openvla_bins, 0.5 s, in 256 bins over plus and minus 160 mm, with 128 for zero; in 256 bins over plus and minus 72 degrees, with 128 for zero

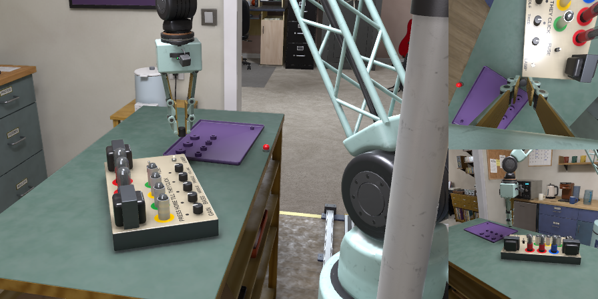R -123 -71 1428, 1 92 38, -98 8 -17, 21. Base. Camera 595, -1 -93 -37

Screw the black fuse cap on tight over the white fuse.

82 158 61 128 123 126 23 128 128 128
